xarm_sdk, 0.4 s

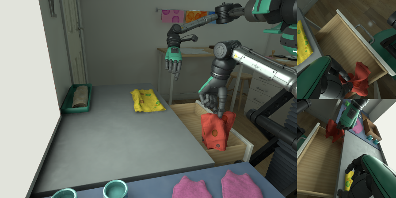R 404 -340 853, 0 0 -100, 28 96 0, 26, tips 15 18 124, 15 75 125, 6 44 74, -10 40 66, -22 39 59. L 360 -39 800, 0 44 -90, 1 90 44, 0, tips 16 -37 123, 17 -53 124, 6 -45 63, -10 -43 56, -22 -42 51. Base. Camera 731 447 1089, -22 -89 -39, -97 23 2
right.set_servo_cartesian([404.1, -340.4, 852.9, -179.9, 0.0, 164.0])
right.set_gripper_position(231)
right.move_thumb(15.0, 18.4, 123.9)
right.move_index(15.5, 75.5, 125.3)
right.move_middle(6.5, 43.6, 74.0)
right.move_ring(-9.8, 40.4, 66.2)
right.move_little(-21.5, 39.5, 59.4)
left.set_servo_cartesian([360.4, -39.3, 799.8, 153.6, -0.2, 179.3])
left.set_gripper_position(0)
left.move_thumb(15.7, -37.4, 123.3)
left.move_index(16.7, -53.4, 124.0)
left.move_middle(6.5, -44.6, 62.7)
left.move_ring(-10.1, -42.8, 55.8)
left.move_little(-21.6, -41.7, 51.1)
base.move(0.0, 0.0, 0.0)

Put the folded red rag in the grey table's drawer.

right.set_gripper_position(232)
right.move_thumb(15.1, 18.2, 123.9)
right.move_middle(6.5, 43.6, 74.1)
right.move_ring(-9.8, 40.4, 65.9)
right.move_little(-21.5, 39.5, 59.1)
left.set_servo_cartesian([360.3, -40.8, 784.8, 151.9, 0.0, 179.3])
left.move_thumb(16.9, -53.5, 117.0)
left.move_index(19.3, -37.8, 117.1)
left.move_middle(6.4, -44.6, 62.7)
left.move_ring(-10.6, -42.6, 56.2)
left.move_little(-21.0, -40.9, 51.6)
base.move(0.0, 0.1, 0.0)
